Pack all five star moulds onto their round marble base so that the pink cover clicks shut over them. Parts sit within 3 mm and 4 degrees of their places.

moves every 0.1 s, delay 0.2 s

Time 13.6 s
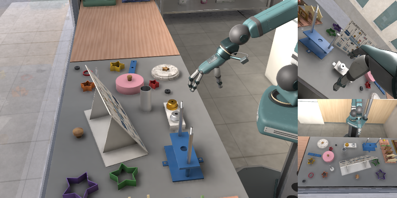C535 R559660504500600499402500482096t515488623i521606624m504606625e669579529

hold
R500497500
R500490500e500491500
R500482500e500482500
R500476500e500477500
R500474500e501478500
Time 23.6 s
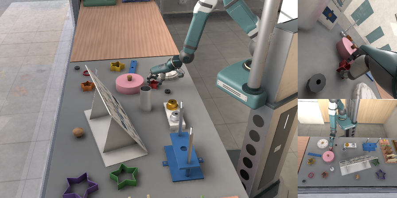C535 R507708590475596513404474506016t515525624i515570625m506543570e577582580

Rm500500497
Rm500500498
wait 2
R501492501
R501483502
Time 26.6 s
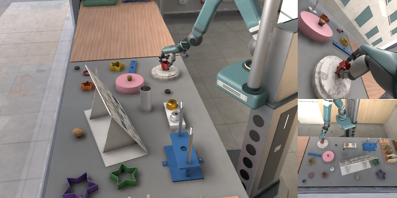C535 R524697624482597517410477537016t515525624i516569625m506544567e595573590

R500508500
R501507500
R500505500
hold
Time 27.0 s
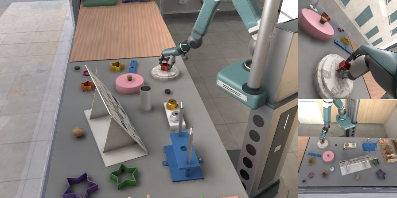C535 R524701624482597517410477537016t515525624i516569625m506544567e592575591

R500501500
hold
hold
Rt501503500i500498500
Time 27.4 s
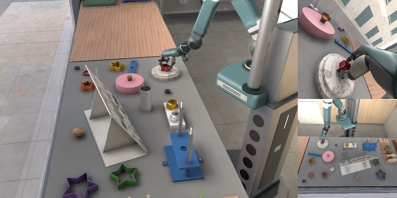C535 R524702624482597517410477537016t515525624i516569625m506544567e591576592

Rt500501500i500499500
Rt500499500i500501500
Rt500497500i500503500
Rt500496500i500504500
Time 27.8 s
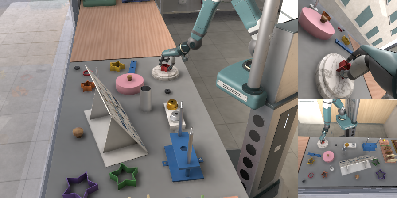C535 R524702624482597517410477537017t515525624i515570625m506544567e591576592

hold
Rt500496500m500500503
Ri500501500m500499505
Rm500500505
Ri500501500m500500504
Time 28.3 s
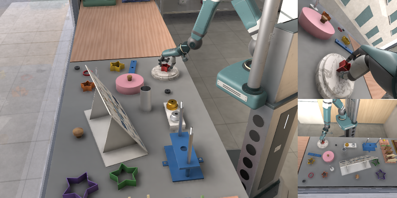C535 R524702624482597517410477537023t515521624i515574625m506544567e591576592

hold
Rm500500502
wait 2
R500491500
R498482500t500495500i500505500
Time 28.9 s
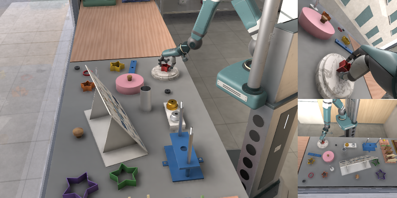C535 R524702624482597517410477537025t515519624i515575625m506544574e591576592

R490476497499500501500
R478475493498499502500
R464481489496498504500t500498500
R455488487496498505500
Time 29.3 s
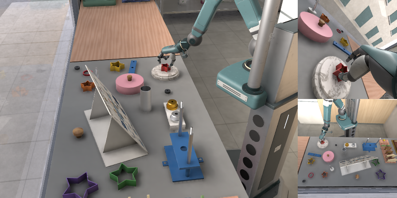C535 R522695624481597516410477537030t515516624i515579625m506544574e595573589

R450494485495498506500
R449496484495498506500
R449496484495498506500
R449497484495499506500
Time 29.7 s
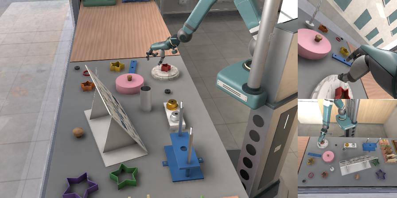C535 R502689617474596509411473537033t515514624i515580625m506544574e589575587

R448498484495499505500
R449500484494499504500
R449501484494500504500
R449502484494500504500
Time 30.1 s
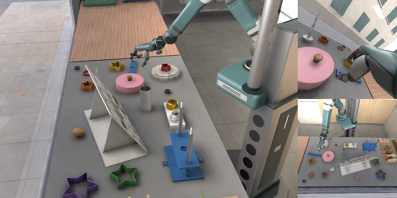C535 R480688610468595501412470537033t515514624i515580625m506544574e578583586

R449503484494500503500
R449505484493500502500
R449507485493501502500
R449508486493501502500
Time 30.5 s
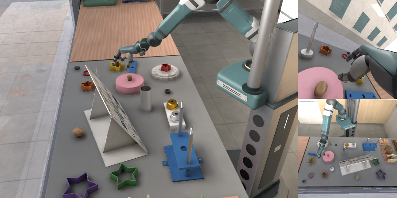C535 R458689603464593492413470540033t515514624i515580625m506544574e567593584

R449508485493501501500
R450508486493502501500
R453509487493502501500
R459510489494502501500
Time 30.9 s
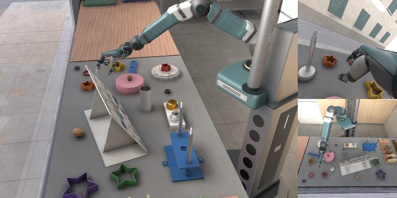C535 R439692597464592484414473544033t515514624i515580625m506544574e558606583

R471510492496501501500
R482510495498501501500
R492508498
R497506500
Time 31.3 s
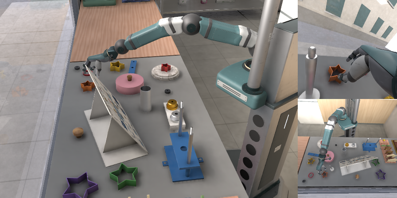C535 R421696591463590477415477548033t515514624i515580625m506544574e549629581

hold
hold
hold
hold
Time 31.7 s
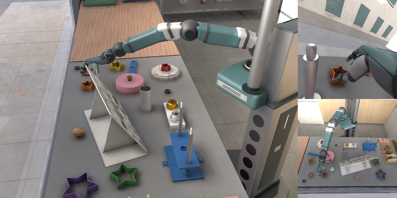C535 R420698590463590477415477548033t515514624i515580625m506544574e549631581

hold
R501500501
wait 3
R501504500498501501500
R502509500497503502500
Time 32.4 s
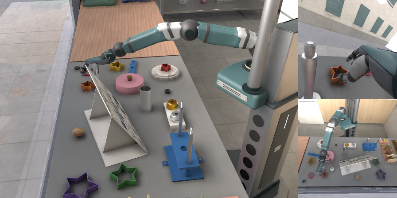C535 R420698591463590477415477548033t515514624i515580625m506544574e549631581

R502515500496503502500
R501518500497502502500
R501519500
R501516500t501506500i500495500
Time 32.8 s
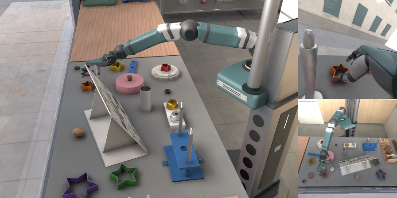C535 R421701591460588475417477551033t515514624i515580625m506544574e548631581

R501511500
R500506500t500505500i500495500
Rt500504500i500495500
R500501500t500504500i500495500
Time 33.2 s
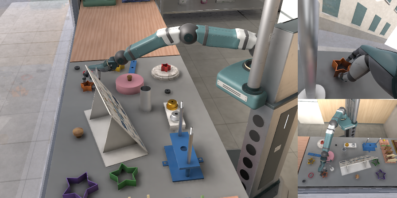C535 R421708590459587474418477552027t515518624i515576625m506544574e548635582

Rt500499500i500499500
Rt500503499i500496499m500500499
Rt500505499i500495499m500500497
Rt500506499i500494499
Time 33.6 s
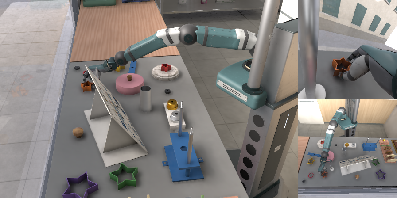C535 R421709590459587474418477552025t515519624i515574625m506544574e548636581

Rm500500497
Rm500500497
Rm500500497
Rm500500497
R500499501
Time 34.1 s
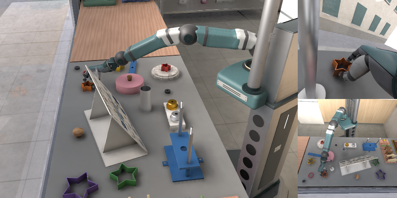C535 R421709590459587474418477552023t516520624i515573625m507544569e548636581

R501492501m500500498
R503483502500501500500
R513474508
R525472515500503500500
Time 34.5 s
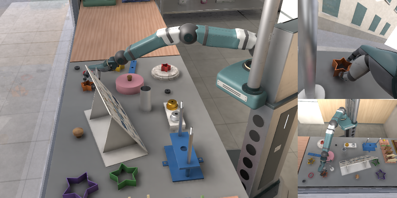C535 R421707591459587474418477552023t515520624i515573625m507544567e548635582

R536476521499504500500
R543483525500505499500
R546487527500505499500
R548489527500506499500
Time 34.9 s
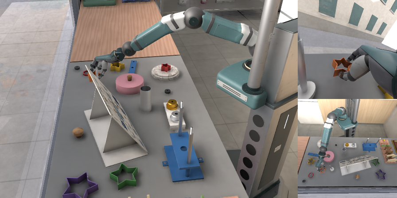C535 R435696599457587476421477557023t515520624i515573625m507544566e555612585

R549491526500506500500
R549492526500506500500
R550493524500506499500
R551493522500506499500
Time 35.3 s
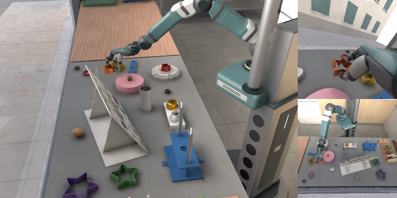C535 R455692611455587480426476563023t515520624i515573625m507544566e566596588

R552495520500506499500
R552496518499506499500
R553498515499506499500
R554499513500506499500
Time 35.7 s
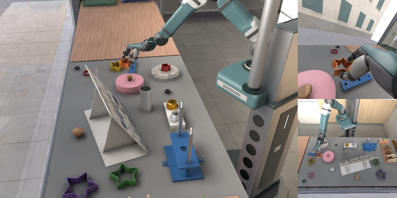C535 R476689619454587483432477570023t515520624i515573625m507544566e577585591

R555500510500506500500
R555501508500506500500t499505499
R555502506500506499500
R555503506500507499500
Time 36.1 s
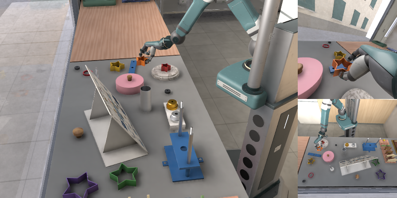C535 R499689624452587487438477575023t515520624i515573625m507544566e587577591

R551503506500507499500
R545504505500506499500
R535505504500505500500
R524506503500504500500
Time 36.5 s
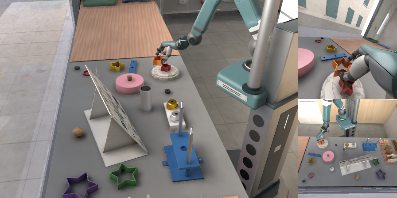C535 R518690626452587491445477580023t514520624i515573625m507544566e594573591

R512506502
R504505502
R501503501
hold
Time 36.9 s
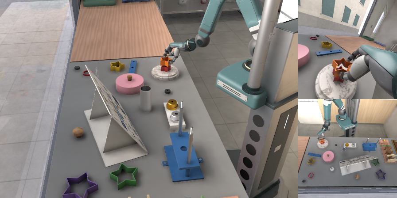C535 R527692627451587493448477582023t514520624i515573625m507544566e597572592

hold
R499502500498501501500
R499504500497502502500
R499505500
R500506500
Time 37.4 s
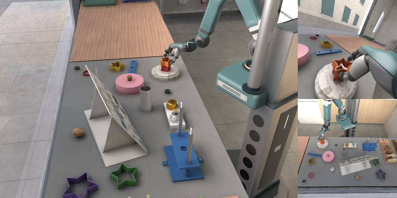C535 R527693627451587492449478584023t514520624i515573625m507544566e596573593

R500507500
R500509501
R500510501
R501510500
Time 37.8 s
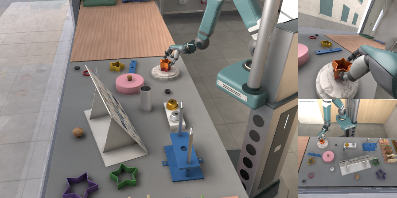C535 R527696627450586492450479584023t514520624i515573625m507544566e593575595

R501510500
R500509500
R500506500
R500504500
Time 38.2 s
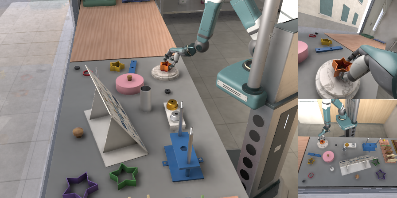C535 R527700627450586492450479584023t514520624i515573625m507544566e590578597

Rt501506500
hold
hold
R501500500t500503500i500498500
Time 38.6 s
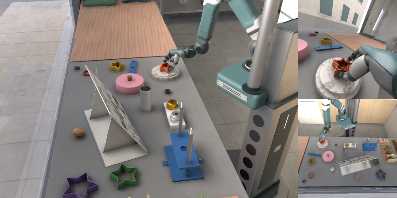C535 R527702627450586492450479584023t514520624i515573625m507544566e588579598

Rt500500499i500499500
Rt500498500i500502500
Rt500495500i500504500
Rt500495500i500505500
Rt500497500m500500501
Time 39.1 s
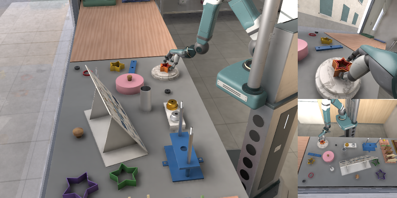C535 R527702627450586492450479584027t514518624i515575625m507544566e588579598

Rt500498500m500500504
Rt501499500m500500506
Ri501501500m500500506
hold
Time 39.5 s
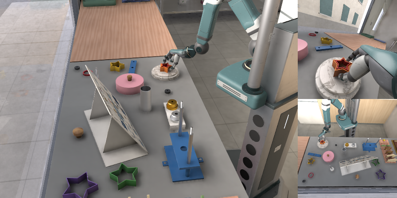C535 R527702627450586492450479584032t514514624i515578625m507544570e588579598

hold
hold
R500491500m500500501
R498482501501499500500t500495500i500505500
R488476502503496498500
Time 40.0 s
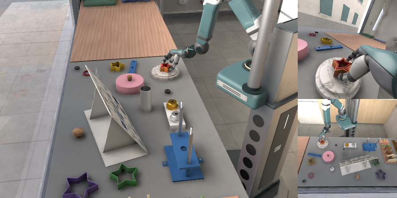C535 R527702627450586492450479584032t515514624i515579625m507544574e588579598

R475475504505493496500
R462481507508490495500
R454488508510488495500
R449494509511487494500
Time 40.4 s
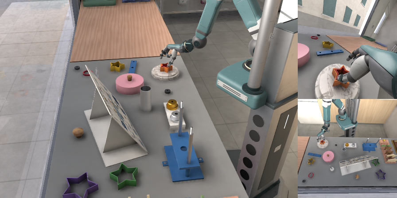C535 R520692629453588494444476579039t515510624i515584625m507544574e594574593

R447496509512487494500
R446497509512487494500
R445499509511487494500
R444502509511487492500
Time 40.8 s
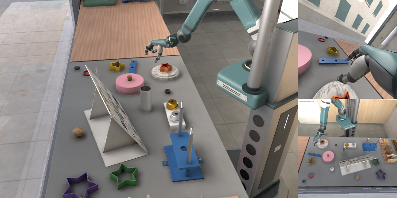C535 R498690632462593501428470562039t515509624i515584625m507544574e585580594

R444505509510487491500
R445507508509488491500
R447508509509488491500
R451509508509488491500
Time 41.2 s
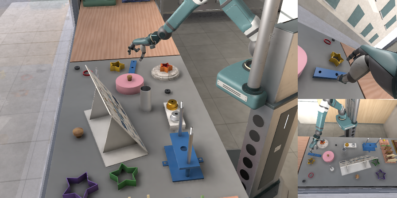C535 R478690636471595508416471545039t515509624i515584625m507544574e576587596

R457510507508489492500
R468511505506492495500
R480511503504495497500
R490509501
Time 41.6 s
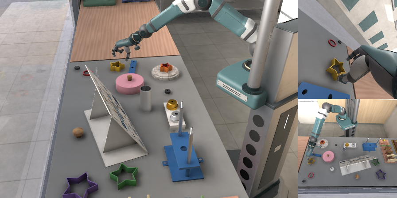C535 R458694639483597517406479526039t515509624i515584625m507544574e565602598

R497506500
R500503500
hold
hold
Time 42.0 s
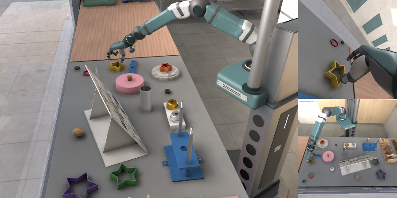C535 R452698640485597519404481521039t515509624i515584625m507544574e561609599

R500509500
R500517500
R500522500
R500522500t500504500i500496500
